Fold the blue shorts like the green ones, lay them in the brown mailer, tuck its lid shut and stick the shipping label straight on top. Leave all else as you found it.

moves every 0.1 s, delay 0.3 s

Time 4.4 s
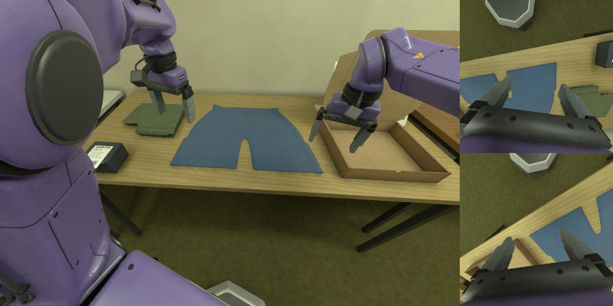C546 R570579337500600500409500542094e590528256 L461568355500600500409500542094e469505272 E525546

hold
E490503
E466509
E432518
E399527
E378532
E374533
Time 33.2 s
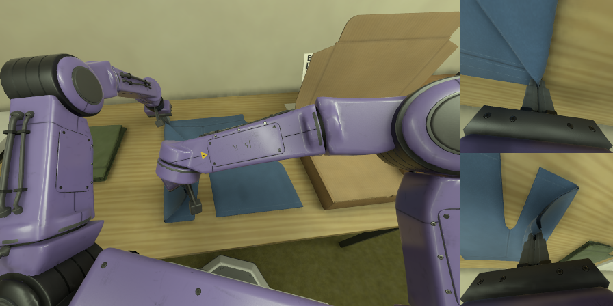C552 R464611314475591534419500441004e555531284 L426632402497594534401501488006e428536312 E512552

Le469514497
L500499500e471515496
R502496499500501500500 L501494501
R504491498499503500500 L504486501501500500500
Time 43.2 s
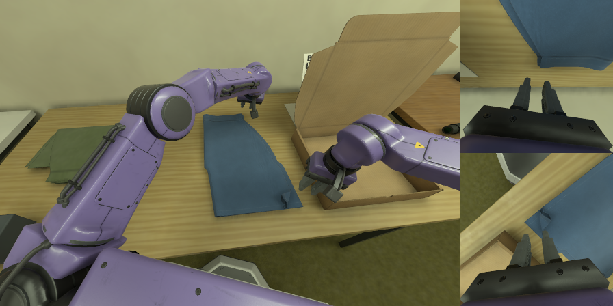C552 R555609306487599504406487532026e624543248 L518610405496584554401491507026e470545311 E512552

hold
hold
R498500503500502500540 L496500495498503500540e490495502
R497501507499504500540 L492501490496506500540
R495501513499508499526 L487501483494510499535
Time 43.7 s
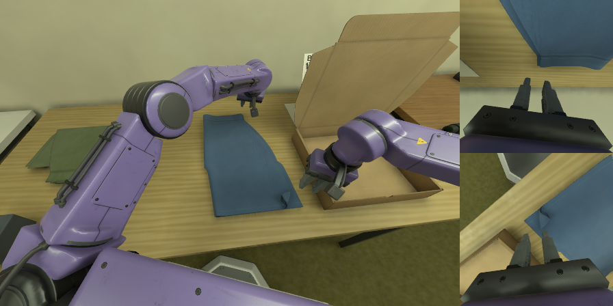C552 R555608307487599504406487532026e623542248 L517610405496584554401491507026e469545311 E512552

R493500516499510498500 L484501477492513499500
R492500518500512498500 L482501473491515500500
R492500519500512498500 L482501472491516500500
R493502519499513499500 L482502472491517501500
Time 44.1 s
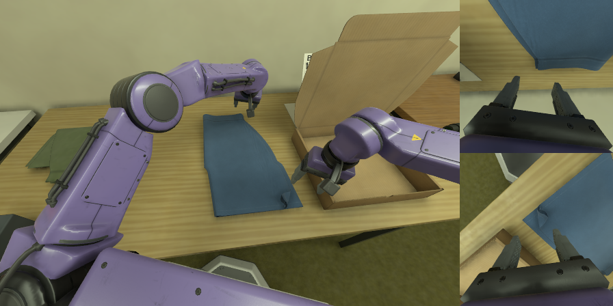C552 R554608310488599504408488538066e621541252 L514610401501587549402492516073e461538311 E512552

R493502520499513499500 L483503472491517501500
R493502520499513499500 L482503472491517502500
R492502520500513498500 L482503471491516502500e465497500
R492502520500513498500 L482503471492516502500
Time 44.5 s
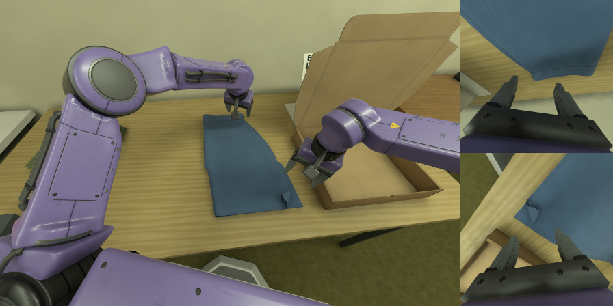C552 R551609317491600504415490552073e616539259 L508610391509592539407494536073e448532311 E512552

R492502520500514498500 L482503471492517502500
R492503521499514499500 L482503472493517502500
R493503521499514499500 L482504472493517503500
R493504521499514499500 L482504471494517503500
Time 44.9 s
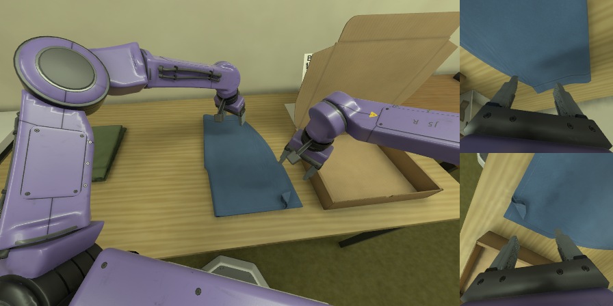C552 R548610325495600505427493568073e610538266 L501612379514596525418497558073e436531310 E512552

R492504521499515499500 L483504471494518503500
R492504522499515499500 L483505471495518504500
R492505522499514500500 L483506471495518505500e479503496
R492507523499514500500 L483506471496517506500
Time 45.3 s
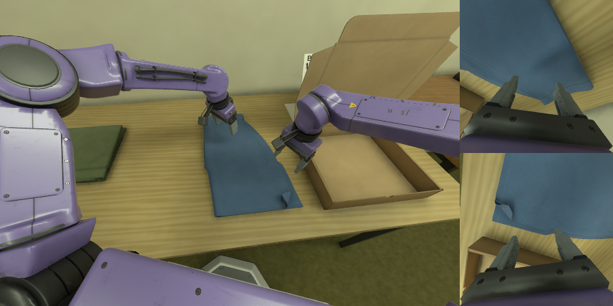C552 R545611332497600504438495579073e604538272 L495613369516597516431499572073e426531308 E512552

R492509522499514500500 L483506472496517506500
R492510522499514499500 L484507473497517506500
R492511521499514499500 L485509474497517507500
R493513520499514499500 L486511475497517507500
